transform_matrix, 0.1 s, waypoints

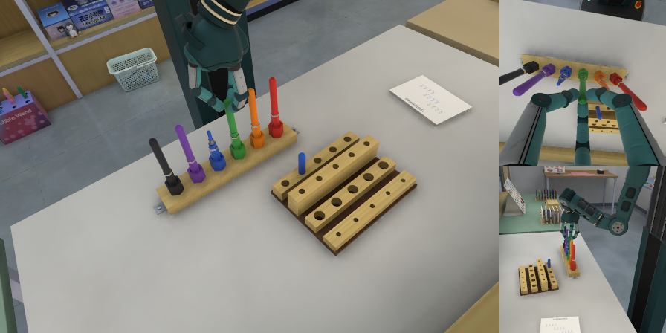R 321 -200 170, 0 -1 -100, 42 91 -1, 12, tips 0 -15 152, 13 7 152, -11 7 151. Camera 746 -411 546, -56 31 -77, 59 80 -11
matrix: -0.906 0.424 0.001 0.321 0.424 0.906 -0.009 -0.200 -0.005 -0.008 -1.000 0.170; gripper: 0.012; thumb: 0.000 -0.015 0.152; index: 0.013 0.007 0.152; middle: -0.011 0.007 0.151

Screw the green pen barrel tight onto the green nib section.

matrix: -0.996 0.093 0.000 0.322 0.093 0.996 -0.004 -0.200 -0.001 -0.004 -1.000 0.170; gripper: 0.016; thumb: 0.000 -0.017 0.152; index: 0.015 0.008 0.152; middle: -0.013 0.008 0.151
